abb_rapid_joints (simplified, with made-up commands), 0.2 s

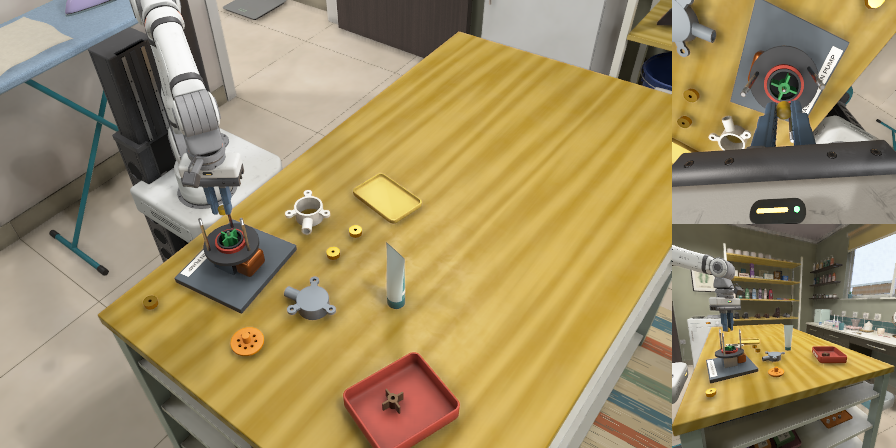R joints 30 1 104 0 75 -155, 417 -205 175, 0 -1 -100, -82 -58 0, 15. Torso joints 459. Camera 1236 -738 1025, -49 52 -70, 77 63 -7
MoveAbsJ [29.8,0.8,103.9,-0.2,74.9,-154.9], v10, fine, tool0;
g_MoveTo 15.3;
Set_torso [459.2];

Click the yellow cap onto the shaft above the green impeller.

MoveAbsJ [29.8,1.5,107.1,-0.2,70.9,-154.8], v150, fine, tool0;
g_MoveTo 0.4;
